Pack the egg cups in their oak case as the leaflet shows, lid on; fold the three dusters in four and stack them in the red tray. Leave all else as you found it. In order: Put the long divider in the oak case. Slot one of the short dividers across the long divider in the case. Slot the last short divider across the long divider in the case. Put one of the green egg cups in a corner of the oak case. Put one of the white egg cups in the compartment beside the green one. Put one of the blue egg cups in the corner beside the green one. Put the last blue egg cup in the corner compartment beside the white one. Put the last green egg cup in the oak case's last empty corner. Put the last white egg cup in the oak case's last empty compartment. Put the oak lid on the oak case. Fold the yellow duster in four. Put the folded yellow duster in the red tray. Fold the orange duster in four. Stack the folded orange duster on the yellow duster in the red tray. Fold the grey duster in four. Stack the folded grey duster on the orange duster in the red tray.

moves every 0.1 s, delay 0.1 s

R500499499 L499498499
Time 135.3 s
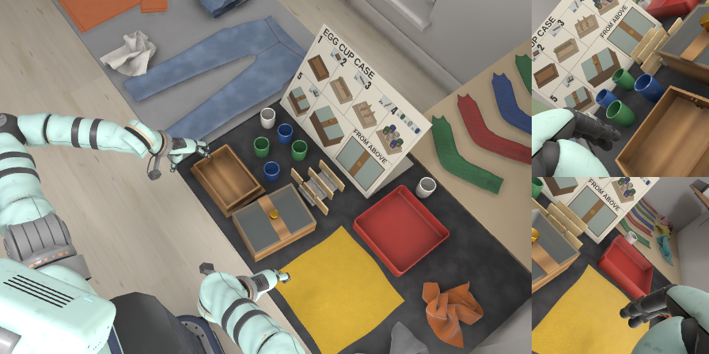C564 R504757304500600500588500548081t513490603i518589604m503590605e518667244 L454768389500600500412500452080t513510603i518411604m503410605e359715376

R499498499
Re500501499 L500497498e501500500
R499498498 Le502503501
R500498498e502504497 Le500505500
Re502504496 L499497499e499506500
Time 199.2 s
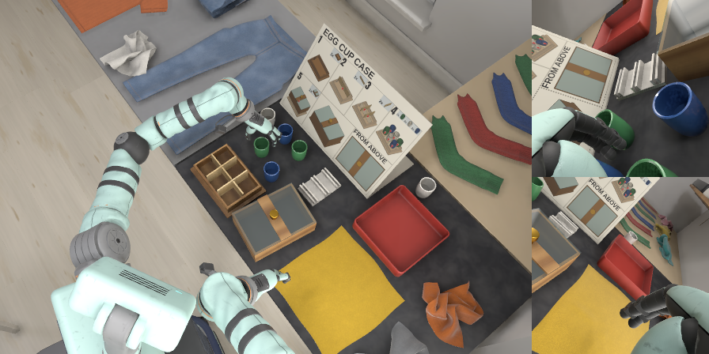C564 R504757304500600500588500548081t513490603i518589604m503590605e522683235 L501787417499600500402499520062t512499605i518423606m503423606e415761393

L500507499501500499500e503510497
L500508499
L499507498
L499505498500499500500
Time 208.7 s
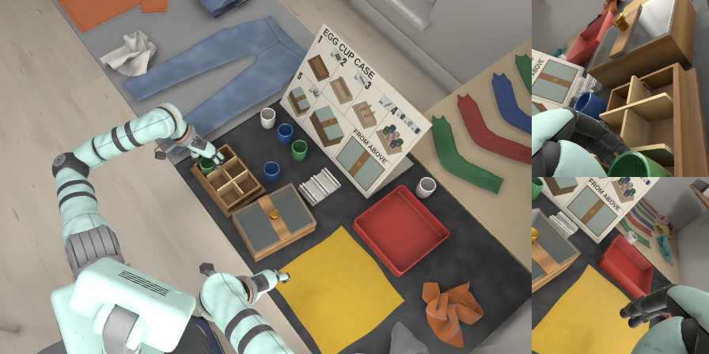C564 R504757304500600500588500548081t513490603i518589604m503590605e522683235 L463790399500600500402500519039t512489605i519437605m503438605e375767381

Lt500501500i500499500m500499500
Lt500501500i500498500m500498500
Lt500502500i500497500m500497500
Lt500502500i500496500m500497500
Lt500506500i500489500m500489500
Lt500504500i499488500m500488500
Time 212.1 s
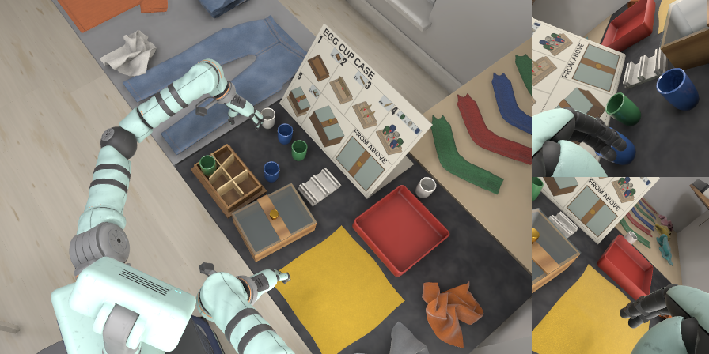C564 R504757304500600500588500548081t513490603i518589604m503590605e522683235 L491779428500600499402500519059t512497605i518425605m503424605e415755394

L524498522t500501500
L524499523
L523501521
L518509514
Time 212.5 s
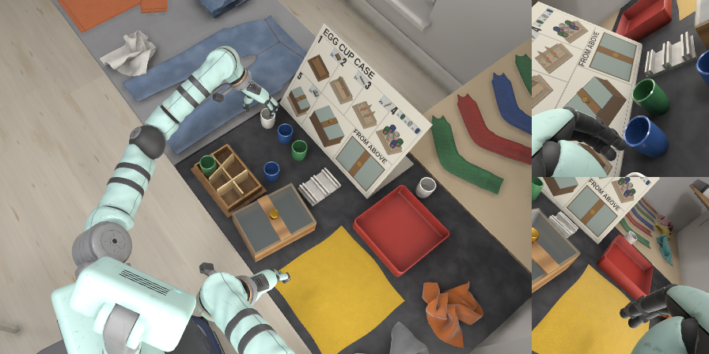C564 R504757304500600500588500548081t513490603i518589604m503590605e522683235 L500779438500600499402501519060t512497605i518424606m503424605e430752393

L511516507
L504517502
L500515498
L499513497
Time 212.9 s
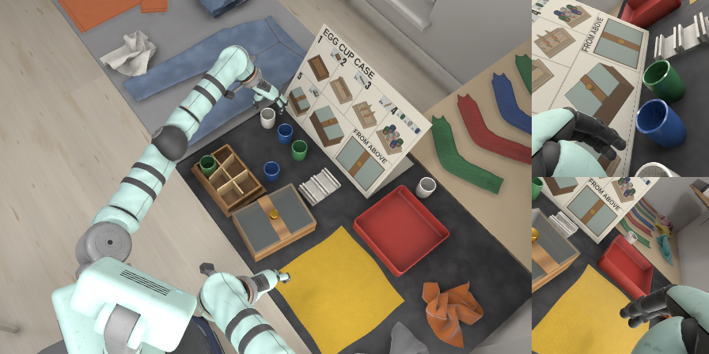C564 R504757304500600500588500548081t513490603i518589604m503590605e522683235 L506786443500600499402500519061t512497605i518424606m503424605e443748390

L499510497
L499509497
L499508497
L499504497
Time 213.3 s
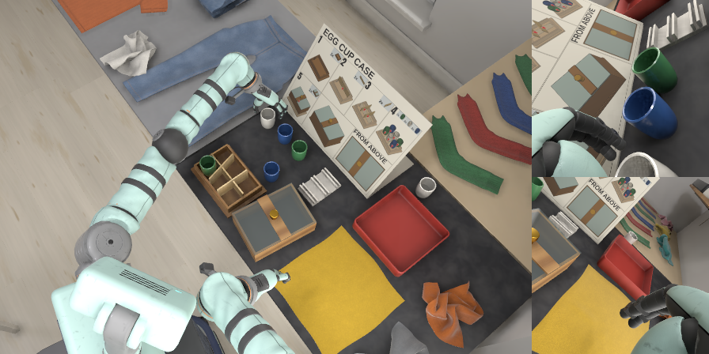C564 R504757304500600500588500548081t513490603i518589604m503590605e522683235 L506792443500600500402500519061t512497605i518424606m503424605e443750389

hold
hold
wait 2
Lt500496500i500504500m500505500
hold
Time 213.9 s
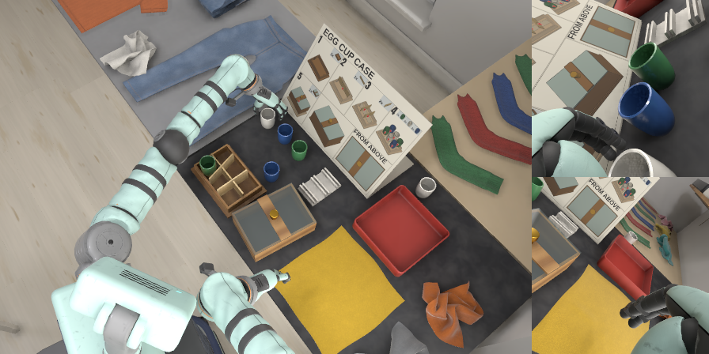C564 R504757304500600500588500548081t513490603i518589604m503590605e522683235 L506793443500600500402500519060t512497605i518424606m503424605e443751389

Lt500496500i500504500m500505500
Lt500496500i500504500m500505500
Lt500496500i500504500m500505500
Lt500496500i500504500m500505500
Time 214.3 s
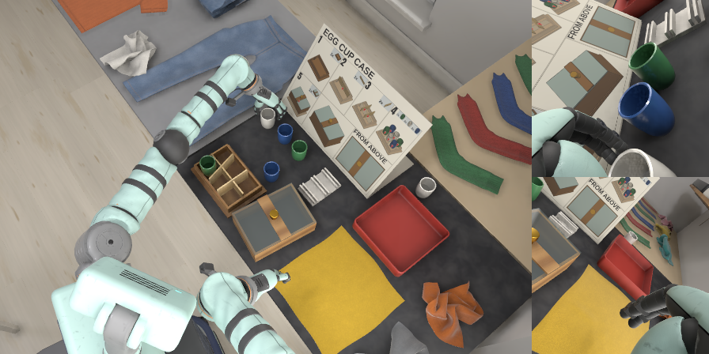C564 R504757304500600500588500548081t513490603i518589604m503590605e522683235 L506793443500600500402500519050t513492605i518429605m503431605e443751389

Lt500496500i500505500m500505500
Lt500496500i500505500m500505500
Lt500501500i500505500m500505500
Li500506500m500505500
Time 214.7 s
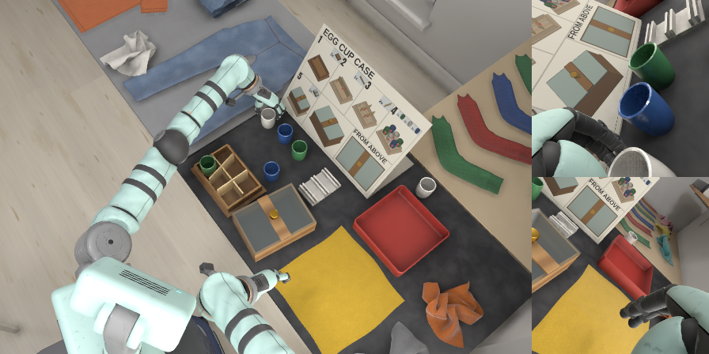C564 R504757304500600500588500548081t513490603i518589604m503590605e522683235 L506793443500600500402500519041t513490605i518435606m503437605e443751389

Lt500497500i500502500m500500499
Lt501490499i500503499m500500499
Lt501483498i500505499m500501500
Li500507499m500504500
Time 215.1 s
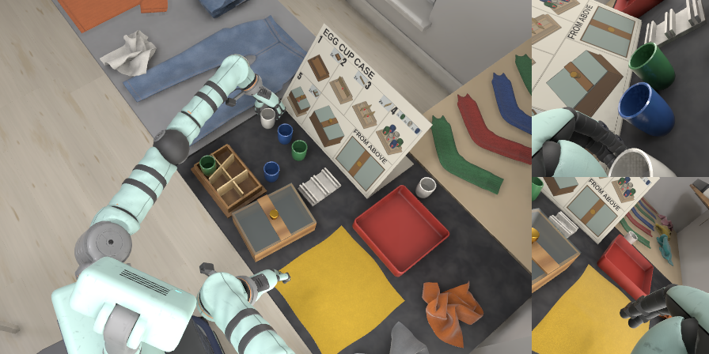C564 R504757304500600500588500548081t513490603i518589604m503590605e522683235 L506793443500600500402500519040t513489605i518436605m503437605e444751389

Lt501485498i500510498m500506499
Lt501486498m500507498
hold
hold
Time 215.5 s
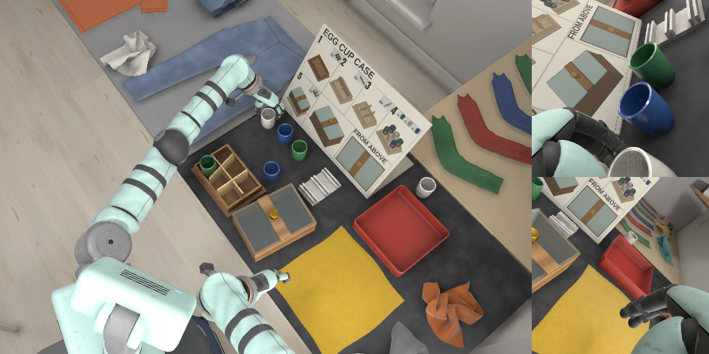C564 R504757304500600500588500548081t513490603i518589604m503590605e522683235 L506793443500600500402500519038t513488604i518436605m503438605e443751389

hold
L498489497
L498480497
L498471496
L498465496
